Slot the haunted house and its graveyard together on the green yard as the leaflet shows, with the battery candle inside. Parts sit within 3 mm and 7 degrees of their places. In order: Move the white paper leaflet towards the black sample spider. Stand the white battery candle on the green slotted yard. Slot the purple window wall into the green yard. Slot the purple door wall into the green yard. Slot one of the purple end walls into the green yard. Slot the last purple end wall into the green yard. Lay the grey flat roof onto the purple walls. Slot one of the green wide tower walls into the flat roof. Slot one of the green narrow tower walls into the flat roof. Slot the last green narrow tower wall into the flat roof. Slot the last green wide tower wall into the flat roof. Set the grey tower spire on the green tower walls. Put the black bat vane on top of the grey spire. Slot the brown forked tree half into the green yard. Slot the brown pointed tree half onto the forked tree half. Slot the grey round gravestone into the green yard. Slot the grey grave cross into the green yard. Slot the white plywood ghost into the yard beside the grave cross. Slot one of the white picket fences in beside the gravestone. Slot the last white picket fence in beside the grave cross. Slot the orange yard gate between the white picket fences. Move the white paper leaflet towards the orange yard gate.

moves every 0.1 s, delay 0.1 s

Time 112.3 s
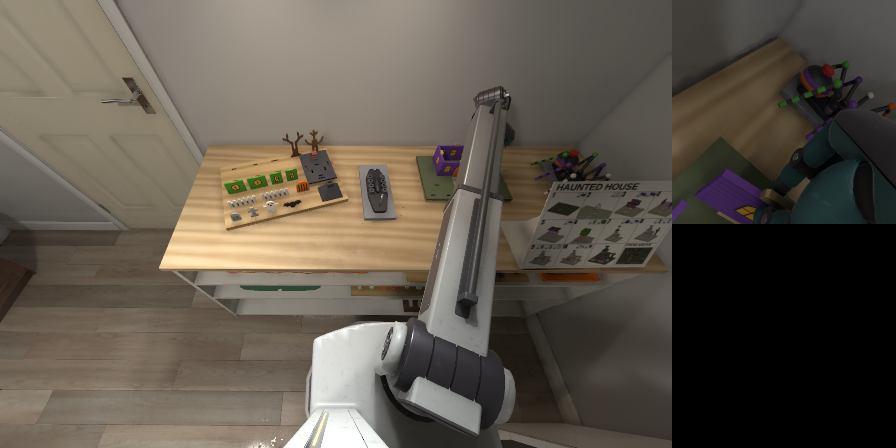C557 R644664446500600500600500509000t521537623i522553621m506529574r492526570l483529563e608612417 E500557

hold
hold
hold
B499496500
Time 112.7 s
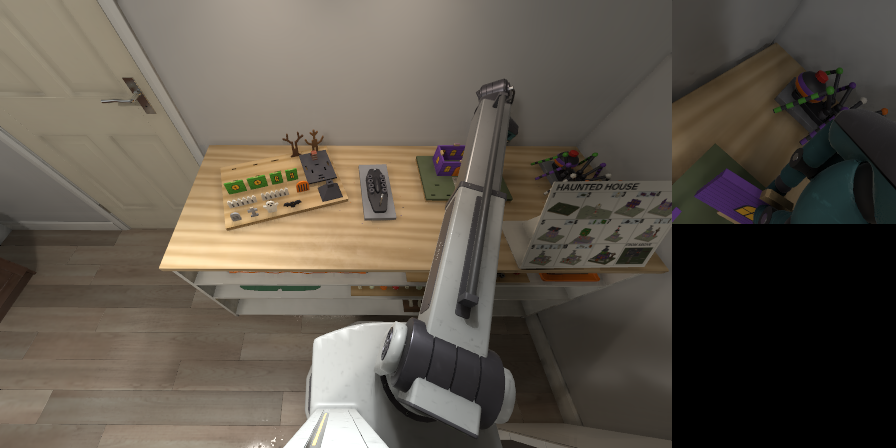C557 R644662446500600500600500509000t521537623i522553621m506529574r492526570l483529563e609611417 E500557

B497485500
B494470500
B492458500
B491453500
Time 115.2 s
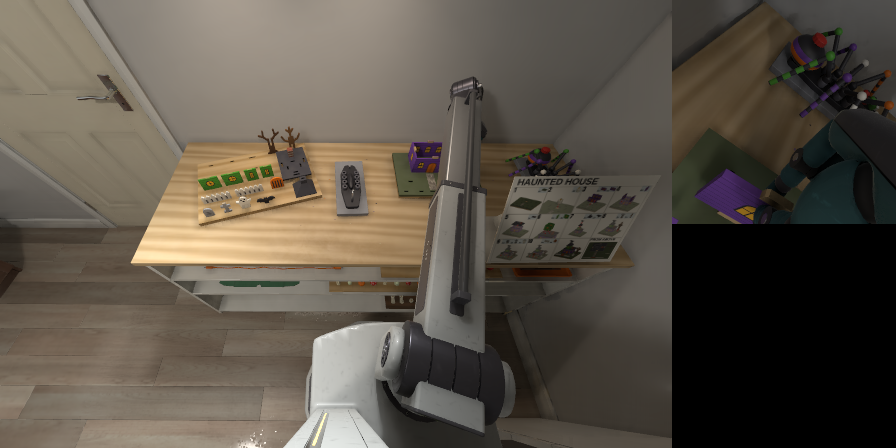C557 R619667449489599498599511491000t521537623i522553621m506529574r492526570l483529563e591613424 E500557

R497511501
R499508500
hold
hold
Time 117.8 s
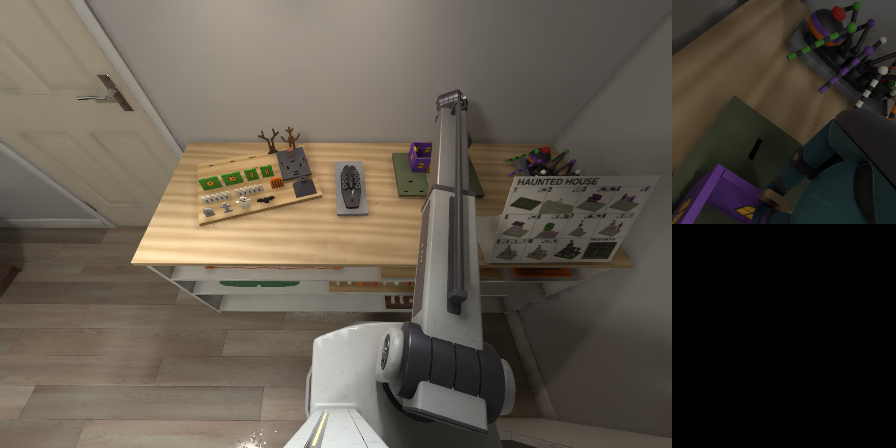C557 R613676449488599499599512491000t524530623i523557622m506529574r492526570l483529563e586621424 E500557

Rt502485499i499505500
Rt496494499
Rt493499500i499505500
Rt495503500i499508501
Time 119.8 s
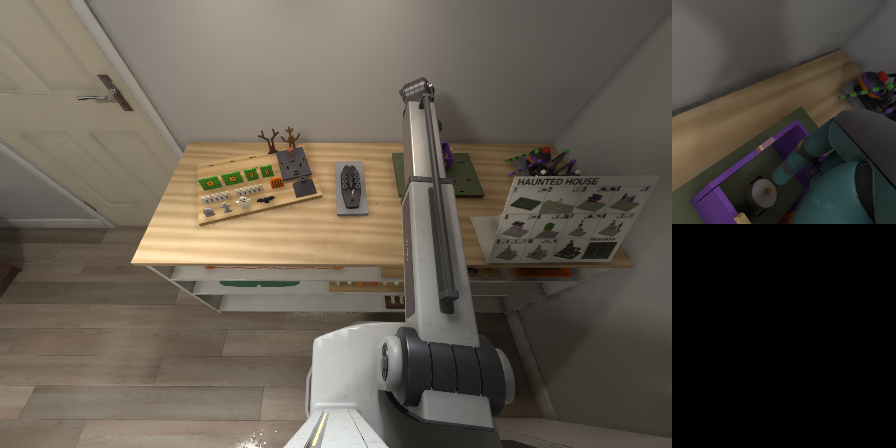C557 R573662452491600499592509537015t522521622i521574623m506529574r492526570l483529563e553609414 E500557

R445505504502481501500
R445505504502480501500
R446505505502480501500
R446504504503481501500
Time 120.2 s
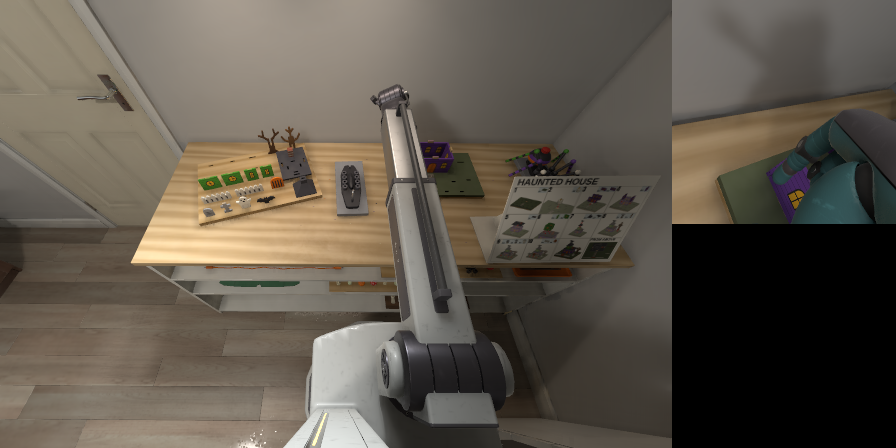C557 R550663453491600499578507562015t522521622i521574623m506529574r492526570l483529563e537611409 E500557

R446504504503482501500
R445504504502481501500
R446505505502481501500
R446504505502481502500
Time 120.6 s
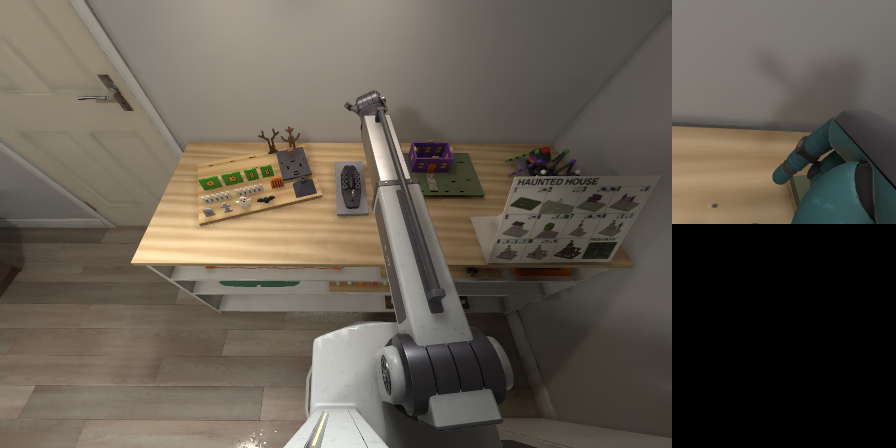C557 R528665455491600500559505581015t522521622i521574623m506529574r492526570l483529563e523613406 E500557

R446504504502481502500
R447504504502481502500
R446505505502481503500
R446504505502481503500
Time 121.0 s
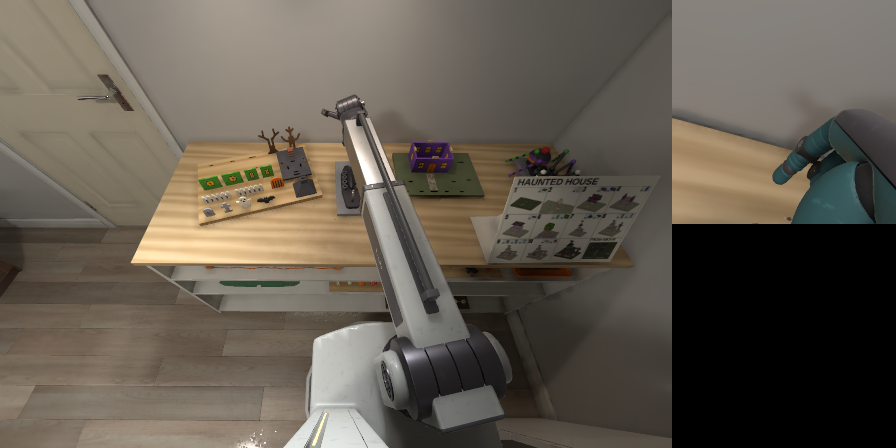C557 R505667456489599500534504594015t522521622i521574623m506529574r492526570l483529563e510615405 E500557

R446504505502481503500
R446504505502481502500
R447504505502481503500
R446504505501481503500
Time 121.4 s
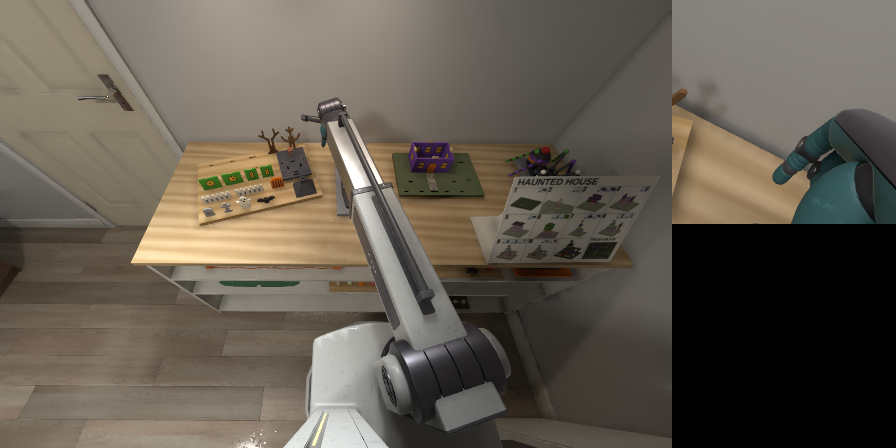C557 R482669458487599499508502600015t522521622i521574623m506529574r492526570l483529563e498617407 E500557

R447504505501481503500
R447504505501481503500
R450504505501482503500
R456504505501484503500
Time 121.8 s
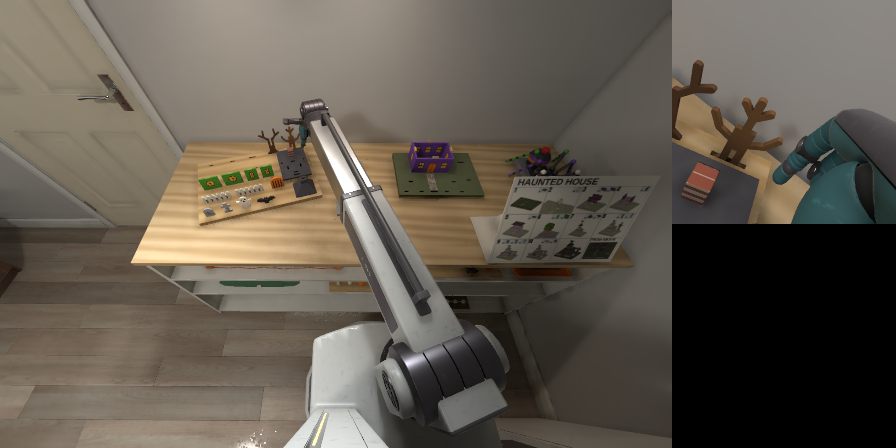C557 R460671460485599496481501598015t522521622i521574623m506529574r492526570l483529563e486620412 E500557

R469508503500489502500
R483511502500494502500
R494511501500497501500
R499508501
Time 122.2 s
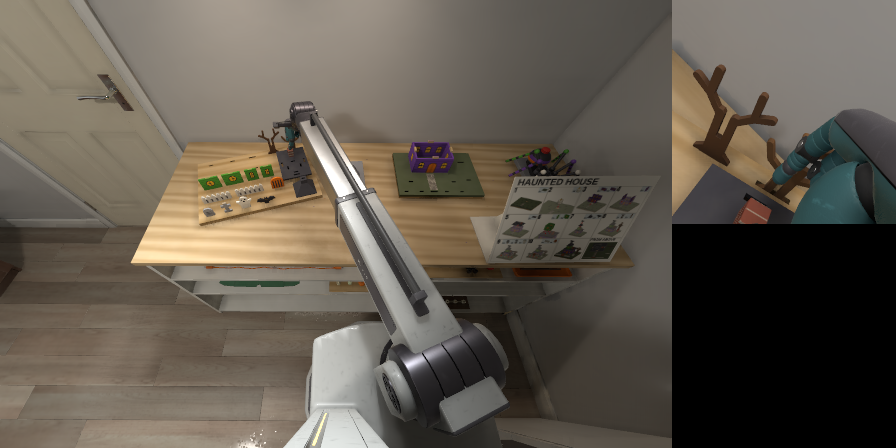C557 R450675460484599495470500595015t522521622i521574623m506529574r492526570l483529563e481623415 E500557

R501504501
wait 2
R501500500
hold
R502500500
hold
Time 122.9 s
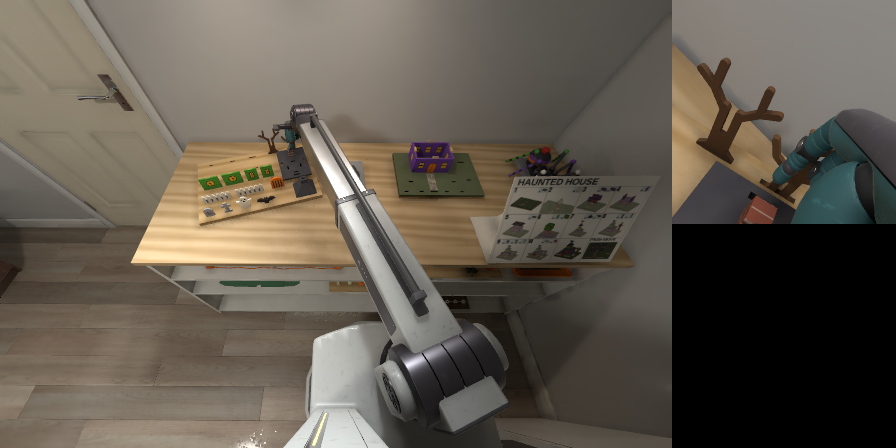C557 R450676460484599495470500595015t522521622i521574623m506529574r492526570l483529563e481624415 E500557

hold
hold
R502509499
R502517499500500501500
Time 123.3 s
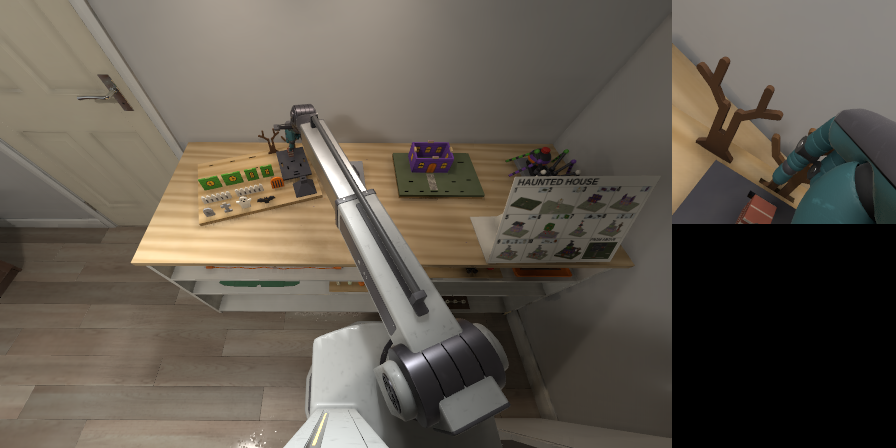C557 R451677460484599495470500595015t522521622i521574623m506529574r492526570l483529563e481625415 E500557

R502521499
R501517500
R501510500
hold
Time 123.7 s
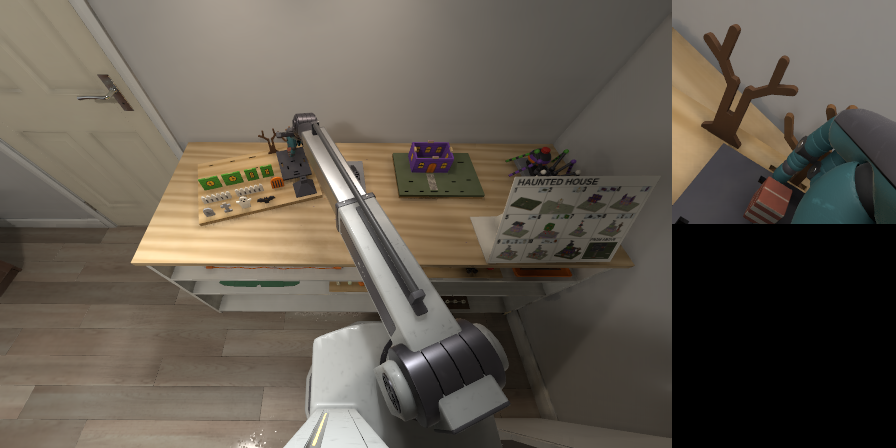C557 R451684460483598495470500595015t522521622i521574623m506529574r492526570l483529563e481632415 E500557

R501500500
hold
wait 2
Rt499514500i500491500
hold
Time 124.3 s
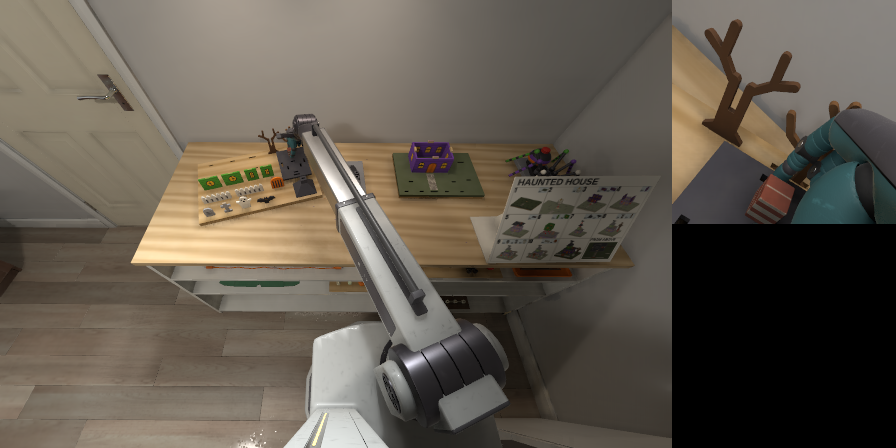C557 R451684460483598495470500595014t521522622i521573623m506529574r492526570l483529563e481632415 E500557

Ri500491499
Rt500505500i500493499
Rt500507499i500490498
Rt500510499i500491499
Rt500513497
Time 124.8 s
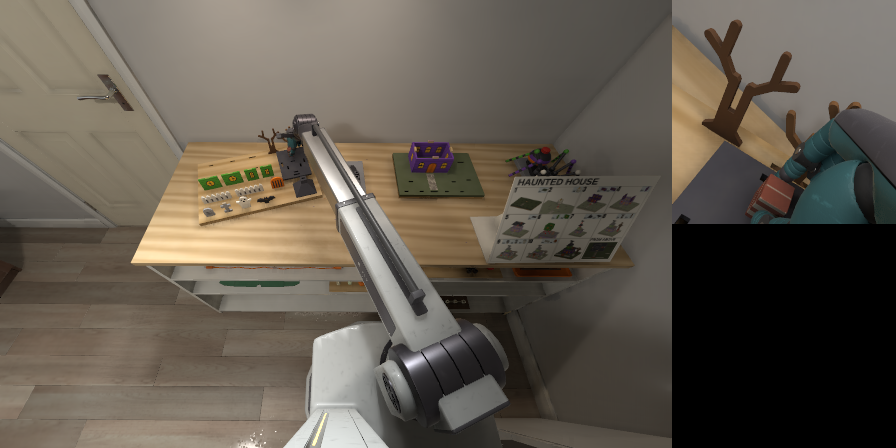C557 R451684460483598495470500595000t521532623i521565623m506529574r492526570l483529563e481632415 E500557

Rt500515496
Rt500517494
Rt501518492
hold
hold
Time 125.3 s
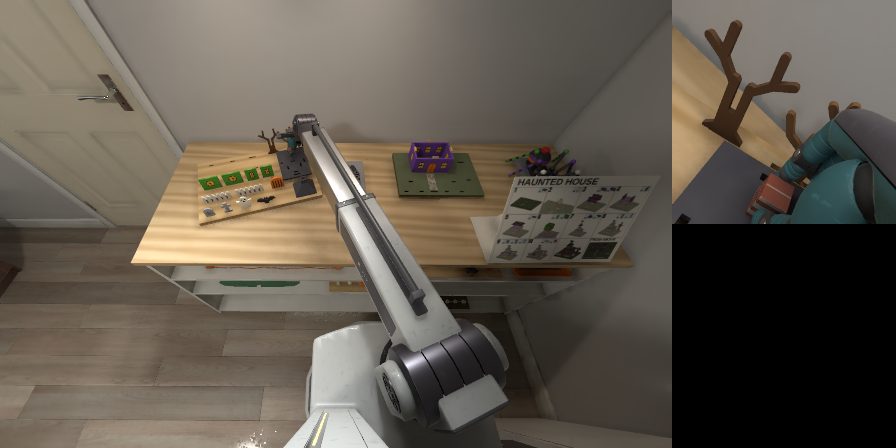C557 R451684460483598495470500595000t520535623i521567623m506529574r492526570l483529563e481632415 E500557

R501488501
R502475500
R506462499500502500500
R514458497500505500500
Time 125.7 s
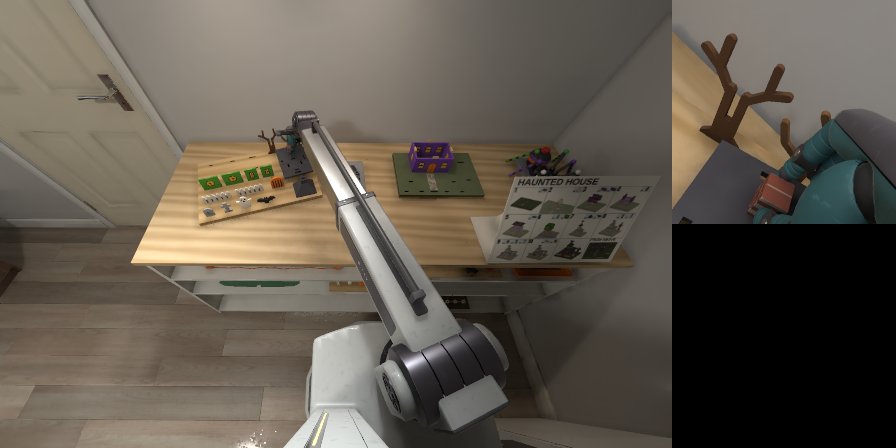C557 R451678460483598495470500595000t519535623i522567623m506529574r492526570l483529563e482624414 E500557

R530467493499510500500
R544479490499515500500
R552489489499518500500
R555494489499519500500
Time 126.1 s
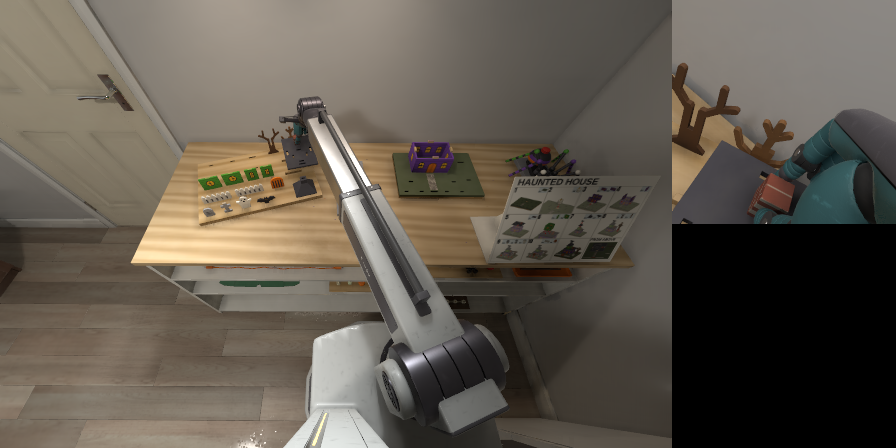C557 R464666457482598497486500599000t519535623i522567623m506529574r492526570l483529563e492615407 E500557

R557497489499519499500
R557497489499519499500
R557496490499520500500
R557496492499520500500
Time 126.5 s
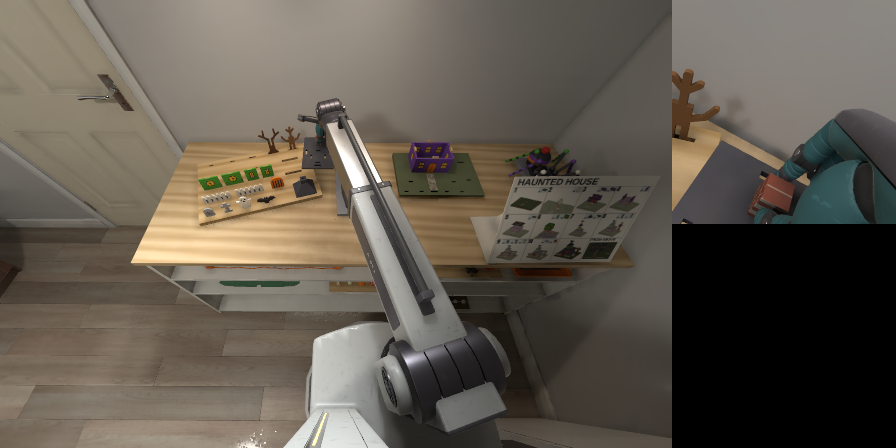C557 R487664452482598501514501599000t519535623i522567623m506529574r492526570l483529563e506614399 E500557

R556496493499520499500
R557496493499520499500
R557496493499519500500
R557497494499519500500
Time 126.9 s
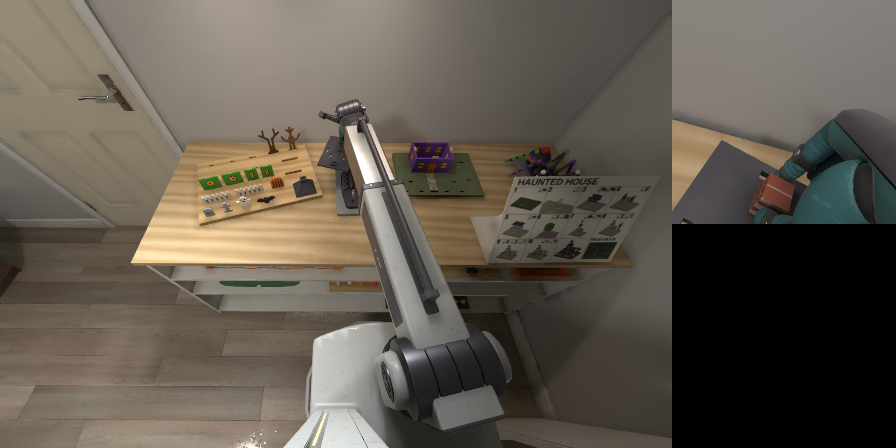C557 R511662449483598506541502591000t519535623i522567623m506529574r492526570l483529563e518612395 E500557

R558497495499520500500
R557496496499520500500
R557496497498520500500
R557496498499519500500
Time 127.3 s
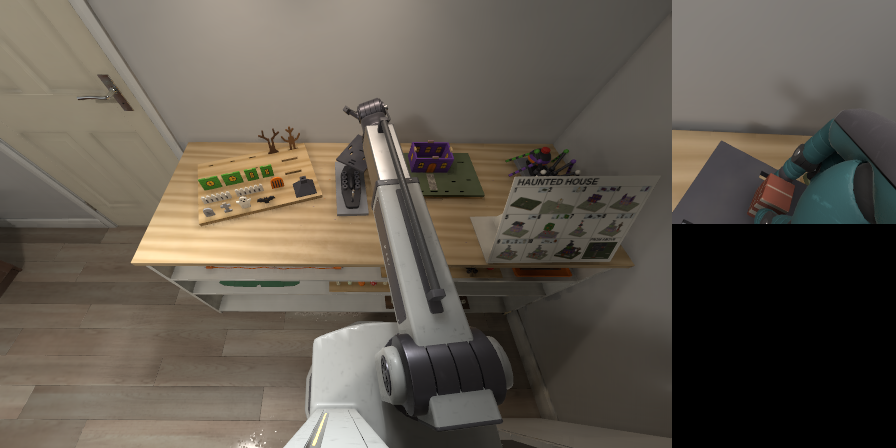C557 R534661447484598509565503576000t519535622i522567623m506529574r492526570l483529563e532611395 E500557

R557497498499519500500
R557497498499520500500
R557496500499520500500
R557496501499520500500
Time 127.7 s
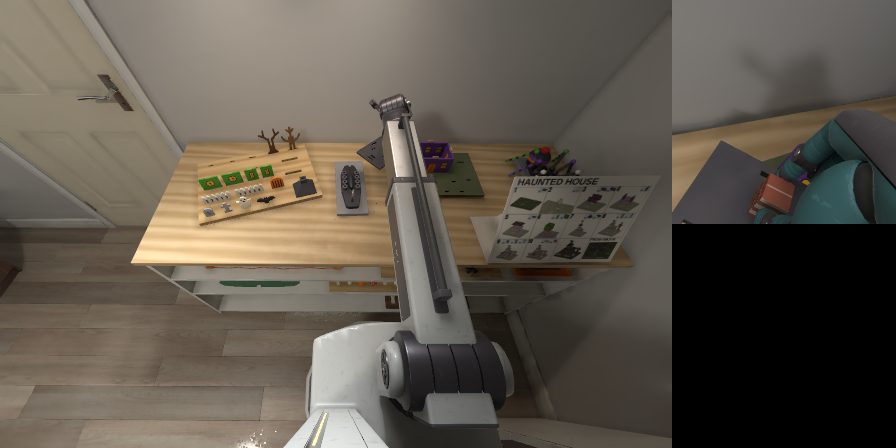C557 R554660446486598512581505558000t519535622i522567623m506529574r492526570l483529563e542610396 E500557

R557496501499520500500
R557496501499520500500
R557496502499520500500
R556496503499519500500
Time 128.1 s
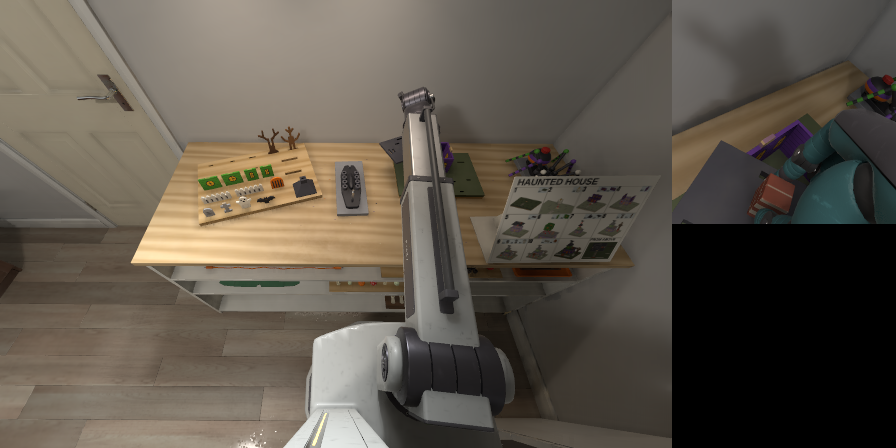C557 R581658447489598515595506530000t519535622i522567623m506529574r492526570l483529563e561607404 E500557

R553496504500518500500
R547498504500516500500
R534503503500512500500
R520509502500507500500
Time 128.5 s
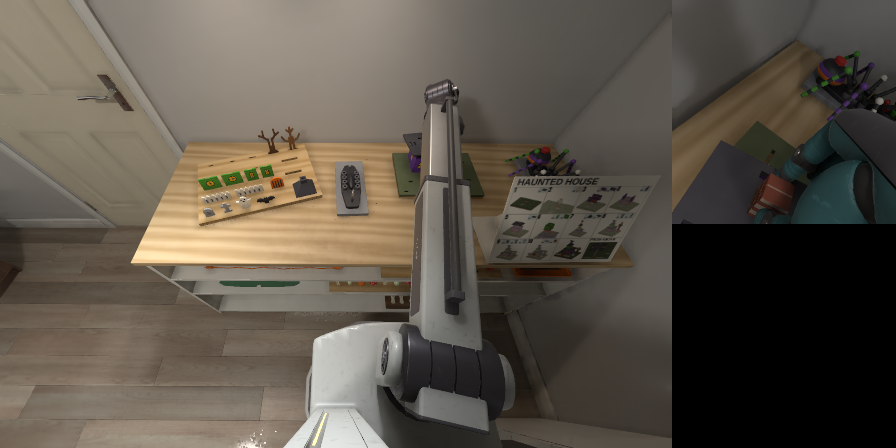C557 R602657448493598517600507506000t519535622i522567623m506529574r492526570l483529563e575607411 E500557

R509510501
R503508500
R500504500
hold
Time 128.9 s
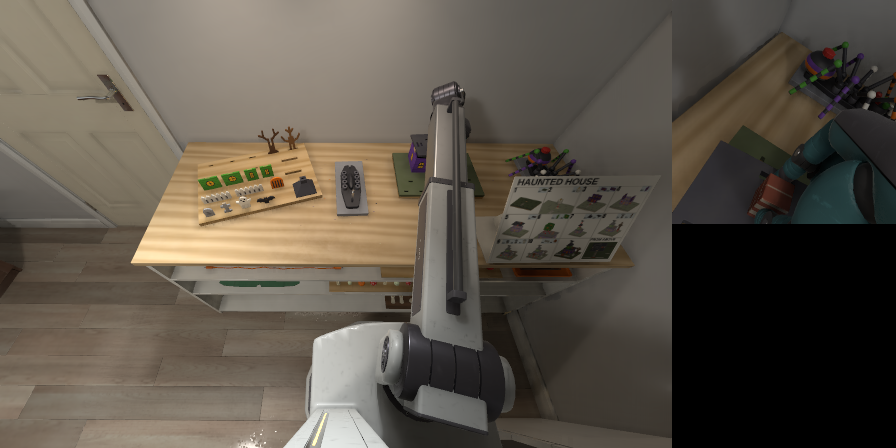C557 R605660448493598517600506502000t519535622i522567623m506529574r492526570l483529563e576610411 E500557

hold
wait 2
R500500501
hold
R499500500
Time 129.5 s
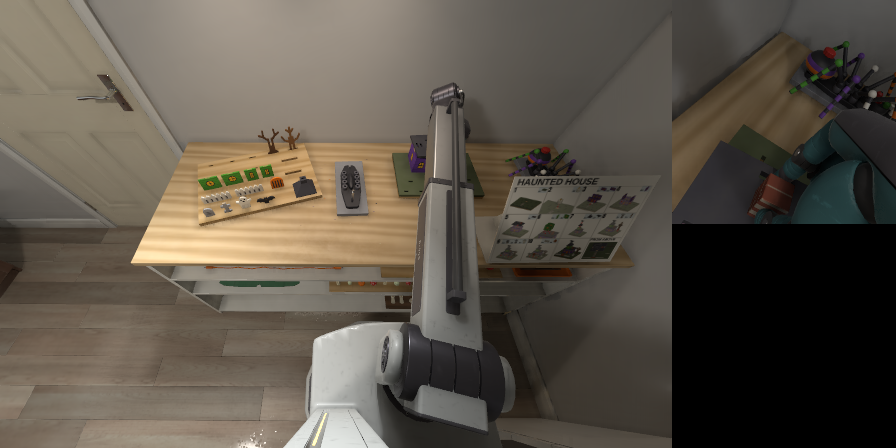C557 R605661449493598517600506502000t519535622i522567623m506529574r492526570l483529563e576610411 E500557

hold
hold
R501501501500502499500
R501503501499504499500
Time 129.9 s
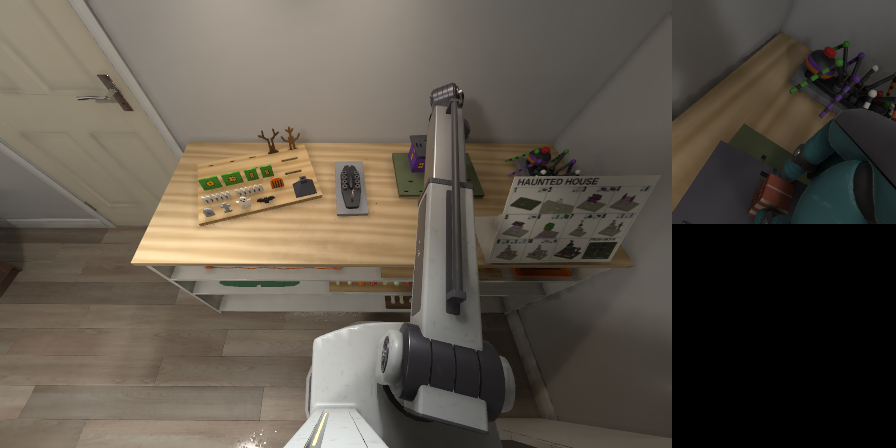C557 R605661449494598517600506501000t519535622i522567623m506529574r492526570l483529563e576610411 E500557

R501503501499505499500
R500503500500505499500
R500503500500505499500
R501503501500505499500
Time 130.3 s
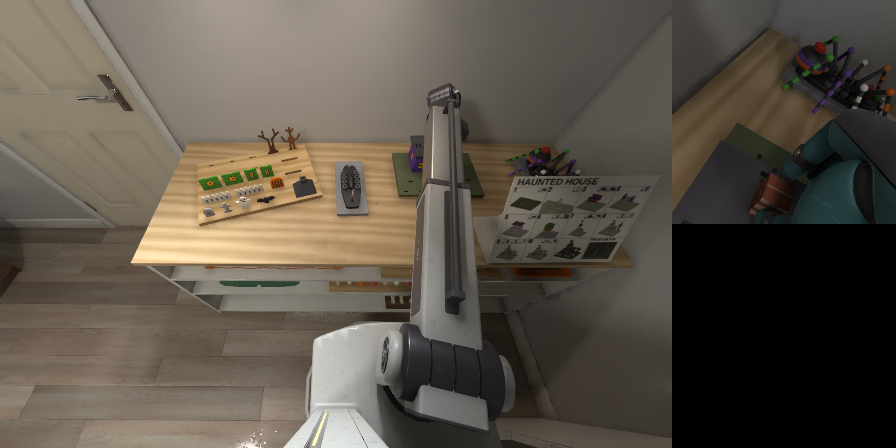C557 R605662449497598517600504494000t519535622i522567623m506529574r492526570l483529563e574612414 E500557

R501503501
R500503500
R500504500
R500506500
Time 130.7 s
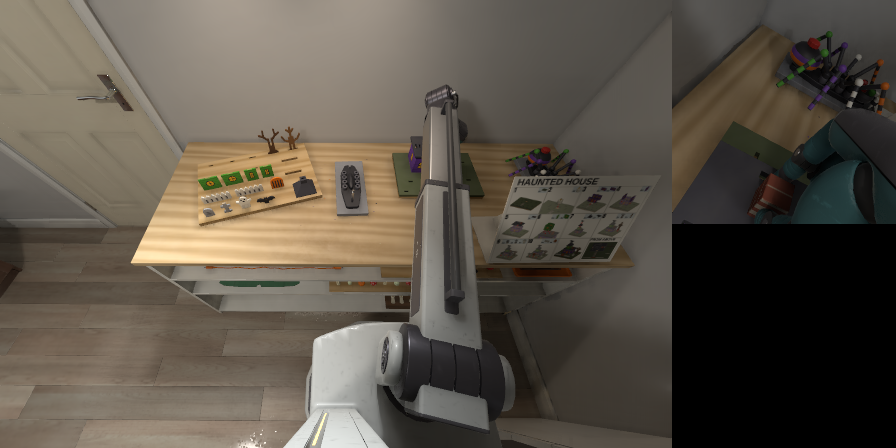C557 R605664449498598517600503491000t519535622i522567623m506529574r492526570l483529563e574613414 E500557

R501508500
R501507500
R500505500
hold
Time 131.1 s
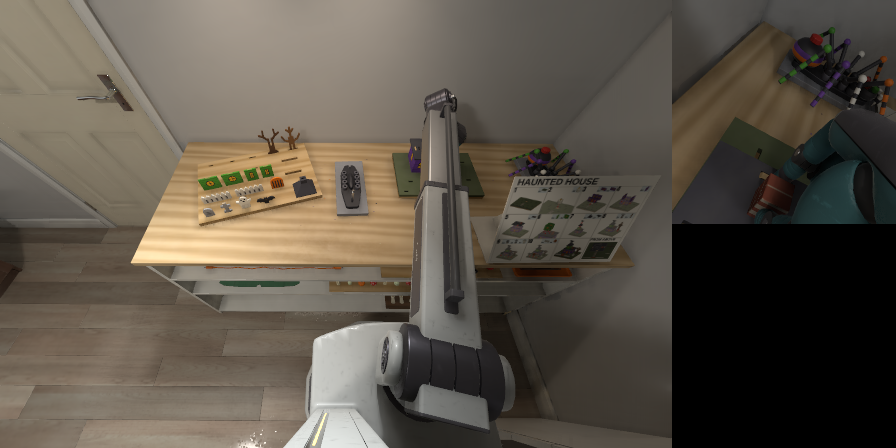C557 R605667449498598517600503491000t519535622i522567623m506529574r492526570l483529563e574616414 E500557

R500500500
hold
Rt505492500i500505500
Rt508481498i500509500
Rt512483497
Rt503488499i500506500
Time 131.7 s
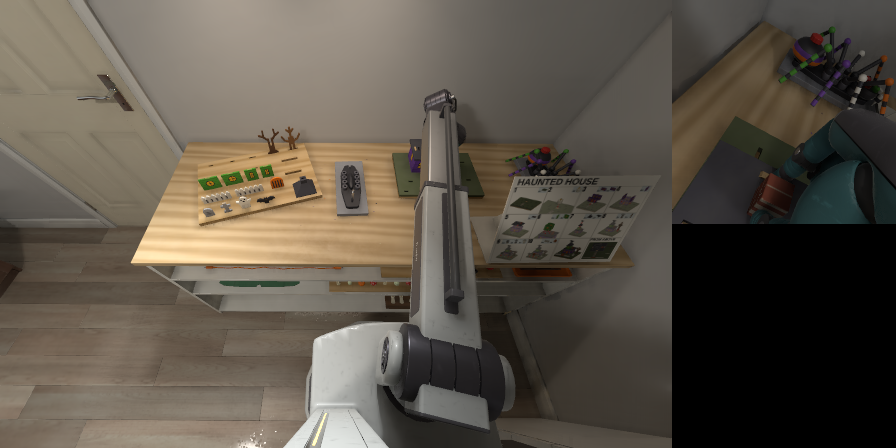C557 R605667449498598517600503491012t525524622i522573624m506529574r492526570l483529563e574616414 E500557

Rt496498501
Rt493503502
Rt495505501i500502500
hold
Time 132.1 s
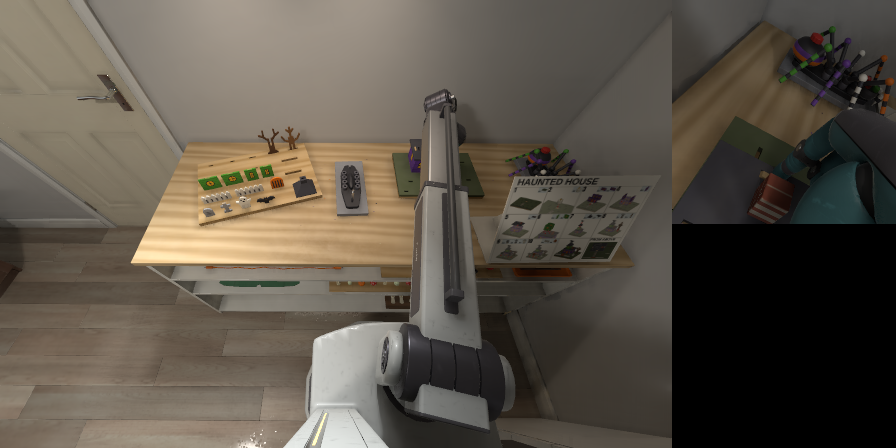C557 R605667449498598517600504491018t523520622i522577624m506529574r492526570l483529563e574616414 E500557

Rt498502500
Rt499501500
hold
Ri499501500
hold
R500498500
R500488500
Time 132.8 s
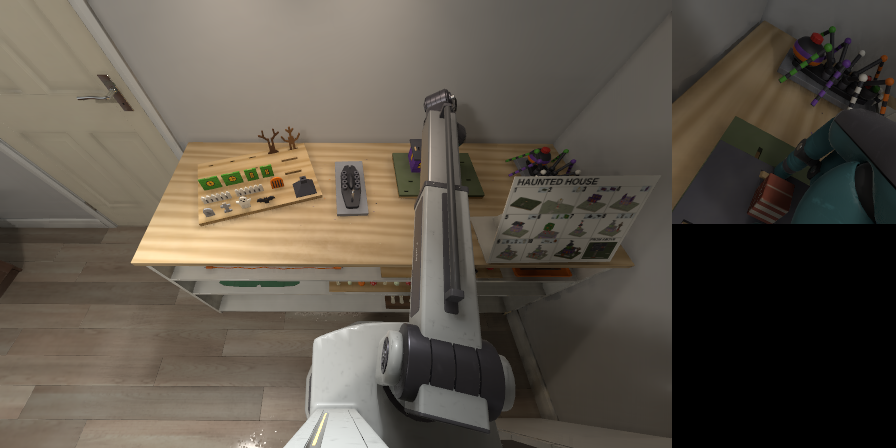C557 R605667449498598517600504491017t521522622i521579624m506529574r492526570l483529563e574616414 E500557

R499476500
R491466499499498500500
R480463498499494500500
R464474496499490500500
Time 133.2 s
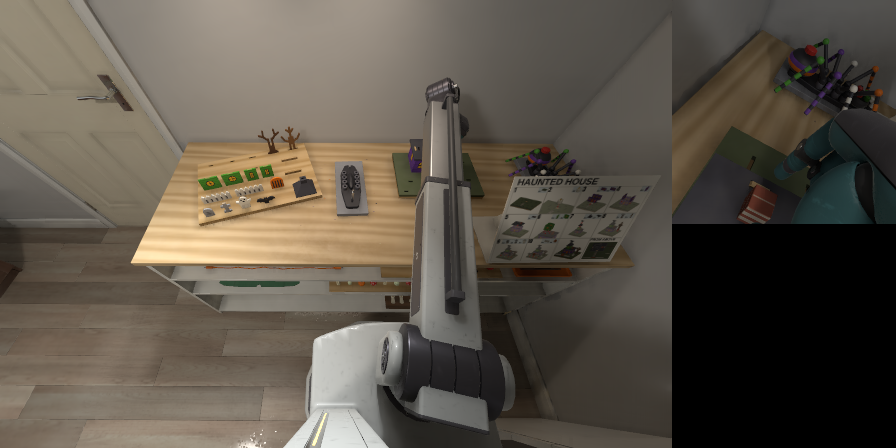C557 R601654448497599517600503495017t521522622i521579624m506529574r492526570l483529563e571605413 E500557

R451489495499487500500
R444499494499485499500
R443503494499484499500
R444506494498485500500
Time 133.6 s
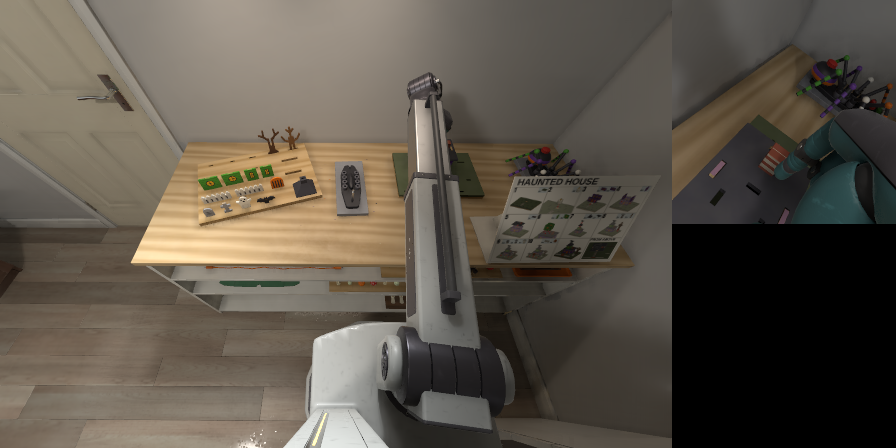C557 R579652446496599514599502515017t521522622i521579624m506529574r492526570l483529563e554603406 E500557

R443506494498485500500
R443506494499484500500
R443506493499484500500
R443506493499484500500
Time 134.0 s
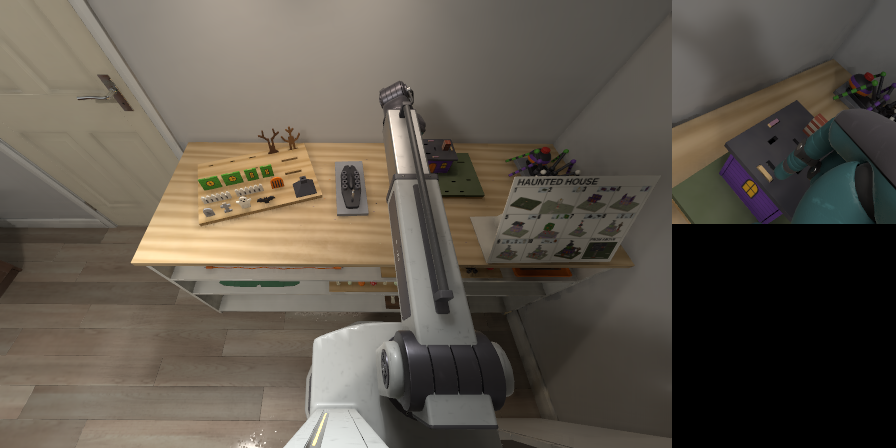C557 R556654443494599511593502537017t521522622i521579624m506529574r492526570l483529563e536605399 E500557

R443506494499484500500
R443506494499484500500
R444506494499485500500
R444506494499485500500
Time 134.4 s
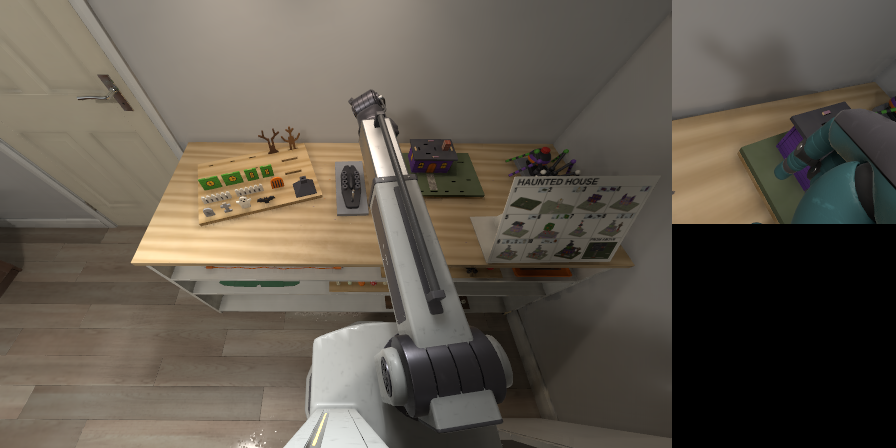C557 R532657440493599508582501557017t521522622i521579624m506529574r492526570l483529563e519607393 E500557

R444505494499485500500
R443505494499484500500
R443505494499484500500
R444506493499484499500
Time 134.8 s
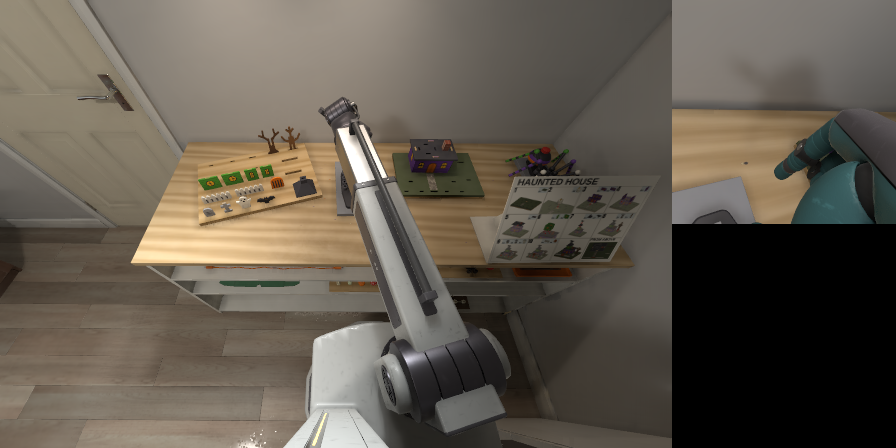C557 R508659437493600505568501574017t521522622i521579624m506529574r492526570l483529563e503609388 E500557

R444505494499485499500
R443505494499484500500
R443506494499484500500
R444506493500484500500
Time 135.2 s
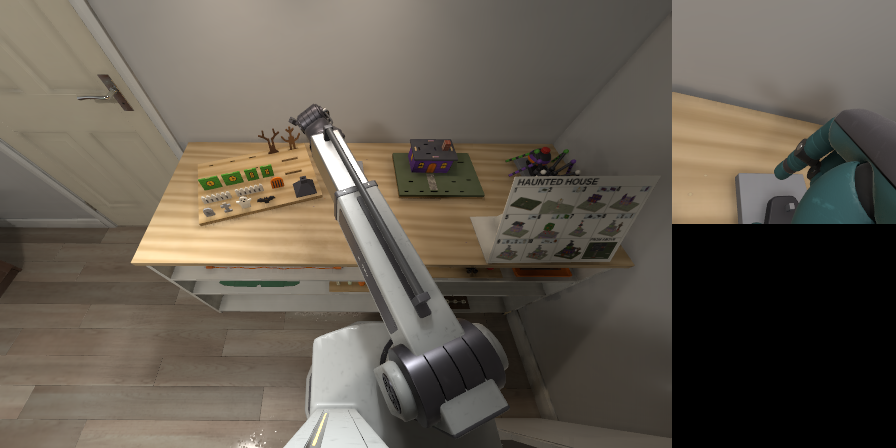C557 R484661434494600502549501587017t521522622i521579624m506529574r492526570l483529563e487611384 E500557

R445505494500485499500
R444505494500485499500
R443505494499484499500
R443505494499484500500
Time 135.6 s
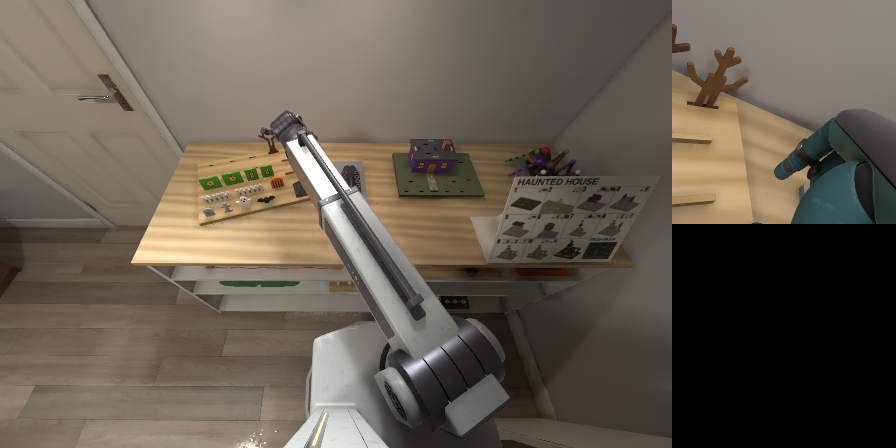C557 R460664431496600501529501596017t521522622i521579624m506529574r492526570l483529563e471613382 E500557

R444505494500484500500
R443505493500484500500
R444505493500485500500
R444505494500485500500
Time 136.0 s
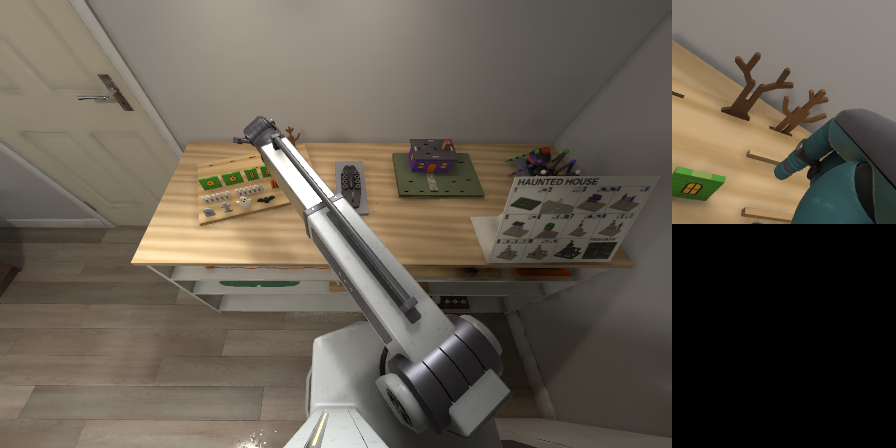C557 R436666428497600499507501600017t521522622i521579624m506529574r492526570l483529563e455615380 E500557

R444505494501484499500
R444505494501484499500
R444505494500485500500
R447505494500486500500
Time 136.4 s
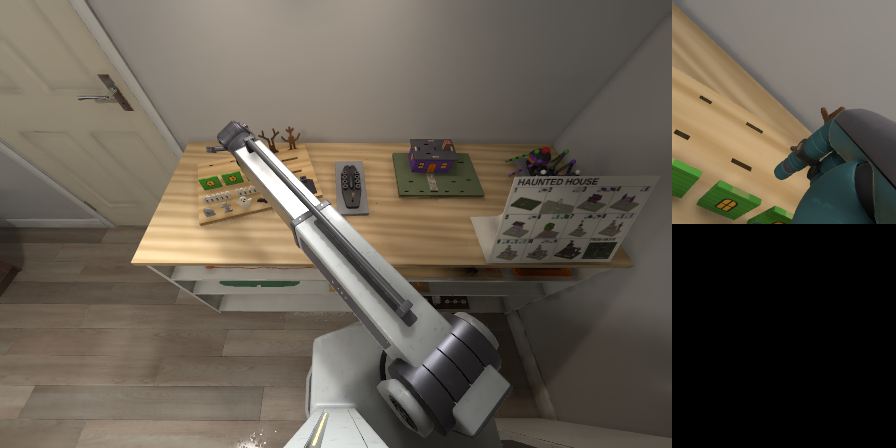C557 R412668425500600500485500599017t521522622i521579624m506529574r492526570l483529563e438616380 E500557

R453505495500487500500
R466508497500490500500
R481511499500494501500
R493511500
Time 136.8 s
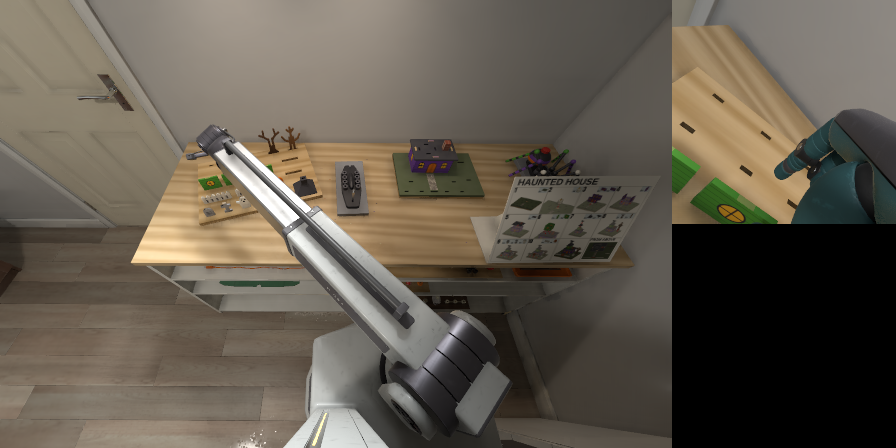C557 R397672423500600500471500596017t521522622i521579624m506529574r492526570l483529563e427619380 E500557

R499509500
R501505500500500500500
hold
hold
